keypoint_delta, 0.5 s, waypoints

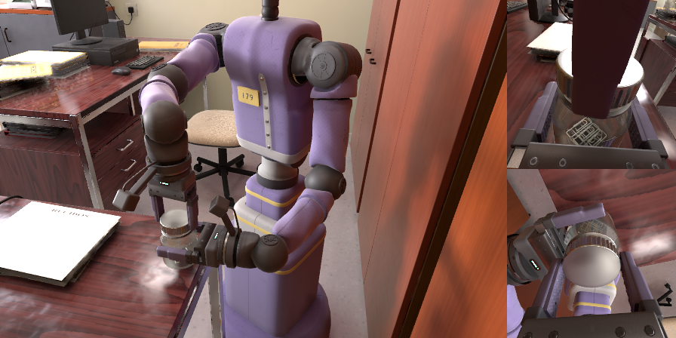R -131 381 490, 0 100 0, -94 0 34, 55. L -142 429 493, -98 0 22, 22 0 98, 64. Camera 474, 0 50 87, 100 -1 0

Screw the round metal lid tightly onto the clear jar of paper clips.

R500502500448500465552500538 L500500500498501490503499510
